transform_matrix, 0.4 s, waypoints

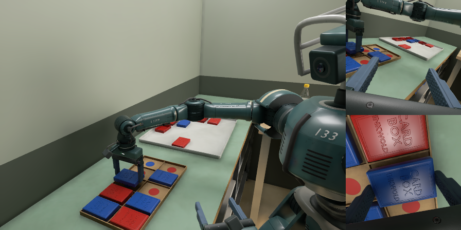R 611 -265 47, 0 -1 -100, 82 -57 1, 98. L 382 46 142, 0 -100 0, -100 0 0, 80. Base. Camera 566 461 549, -16 -93 -34, -98 17 0
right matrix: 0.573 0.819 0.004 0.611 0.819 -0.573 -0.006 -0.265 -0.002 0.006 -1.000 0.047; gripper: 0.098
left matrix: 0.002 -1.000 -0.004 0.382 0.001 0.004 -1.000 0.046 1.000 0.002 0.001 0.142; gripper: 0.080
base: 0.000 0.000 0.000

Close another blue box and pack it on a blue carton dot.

right matrix: 0.580 0.815 0.006 0.613 0.815 -0.580 -0.007 -0.266 -0.002 0.009 -1.000 0.027; gripper: 0.087
left matrix: 0.001 -1.000 0.003 0.382 0.002 -0.003 -1.000 0.046 1.000 0.001 0.002 0.142
base: 0.000 0.000 0.001
